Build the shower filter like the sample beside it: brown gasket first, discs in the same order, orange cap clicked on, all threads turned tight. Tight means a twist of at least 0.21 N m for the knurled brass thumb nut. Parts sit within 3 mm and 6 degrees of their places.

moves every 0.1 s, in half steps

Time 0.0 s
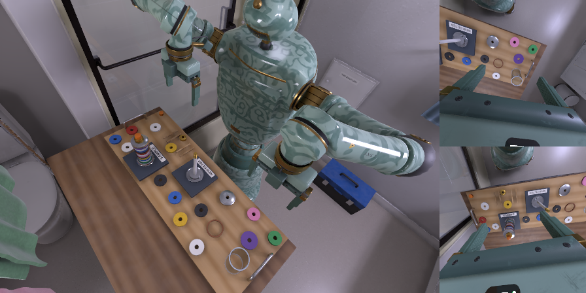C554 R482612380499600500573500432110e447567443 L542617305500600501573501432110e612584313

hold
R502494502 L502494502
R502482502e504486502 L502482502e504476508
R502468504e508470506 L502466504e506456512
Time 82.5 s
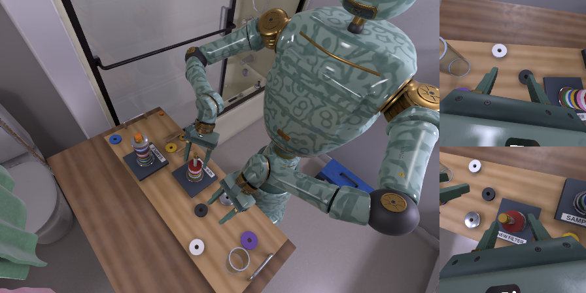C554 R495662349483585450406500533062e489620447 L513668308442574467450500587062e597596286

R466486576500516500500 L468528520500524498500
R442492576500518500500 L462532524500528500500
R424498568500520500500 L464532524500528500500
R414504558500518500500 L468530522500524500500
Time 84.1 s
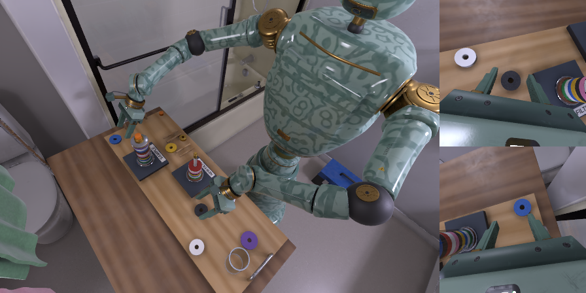C554 R418673386459585467439501579062e486612458 L501678316435574485479501598062e591600291

R436530498500518502500
R462524494500512502500
R482512492502506502500
R494504496
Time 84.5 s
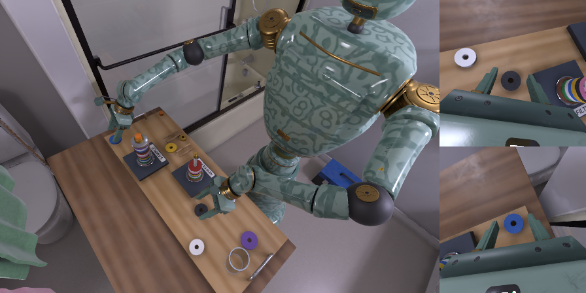C554 R408679385456585472447501585062e486614447 L501678315435574485479501598062e591600291

hold
hold
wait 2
R502498498 L502500500
L502500498
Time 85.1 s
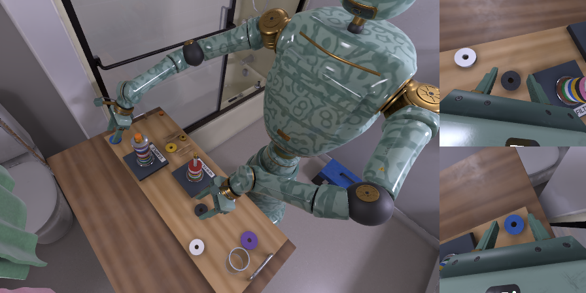C554 R408679385456585472447500585062e486614446 L501679315435574485479500598062e591600291

hold
hold
hold
L500510502
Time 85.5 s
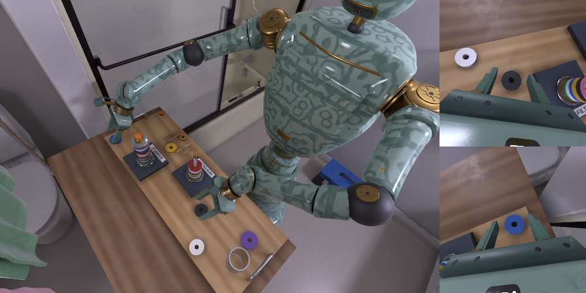C554 R408679384456585472447500585062e486614446 L501679315435574485479500598062e591600291

L500522502
L500526502
L500522502
L502514502
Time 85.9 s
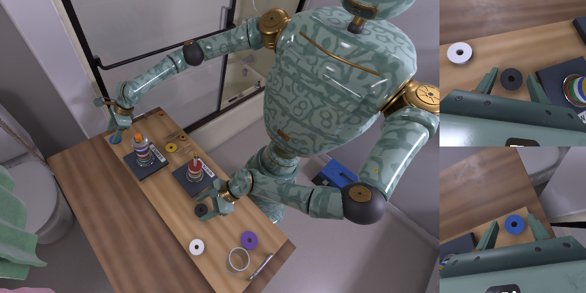C554 R408679384456585472447500585062e486614446 L501684316435574485479500598062e590604293

hold
hold
hold
L500498500500500500476
hold
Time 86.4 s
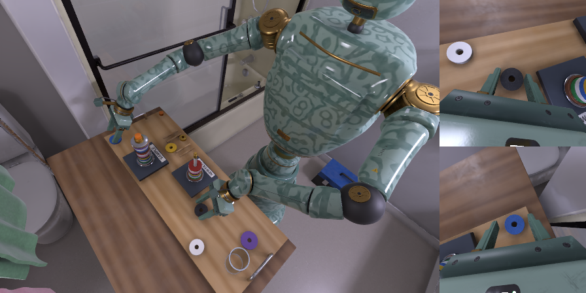C554 R408679384456585472447500585062e486614446 L501684316435574485478500598044e590604293

hold
L502500502
L502492502
L500480506500500500493
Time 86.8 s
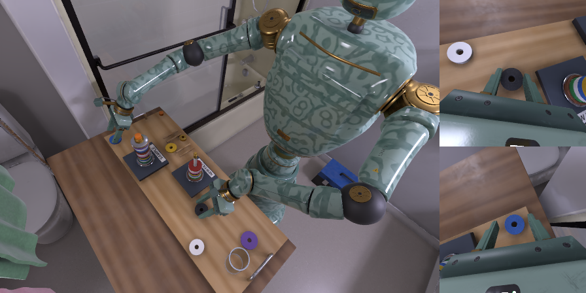C554 R408679384456585472447500585062e486614446 L501683316435574485479500598044e590604293

L500456510500500500504e496466492
L502432518e496450488
L502414526e496440488
L504402534e494436492
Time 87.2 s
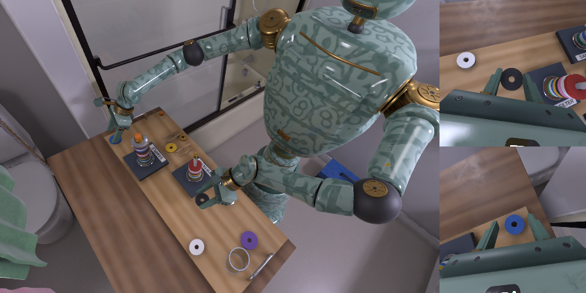C554 R408679384456585472447500585062e486614446 L501668320435574485479500598044e590594291

L504400544e490434498
L500402550e482434508
L494408558
L488414568
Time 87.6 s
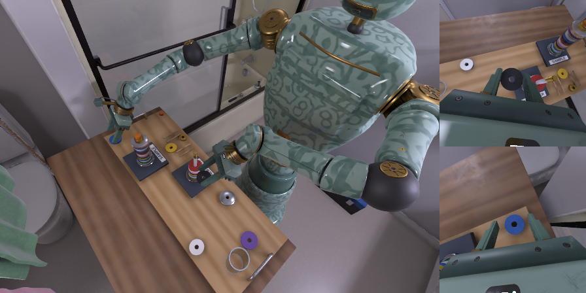C554 R408679384456585472447500585062e486615446 L501649330435574485479500598044e586580292

L480434578
L470462580
L468486568500500502500
L476498546
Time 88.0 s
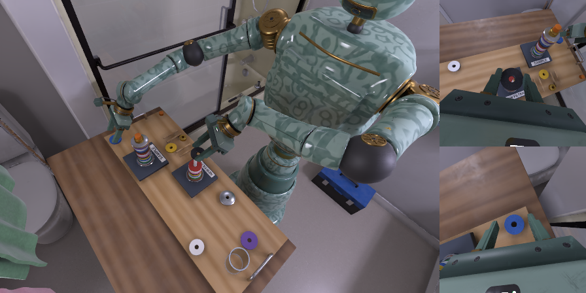C554 R408679385456585472447500585062e486615446 L494640347435574485479501598044e577575302

L488502524
hold
hold
hold
hold
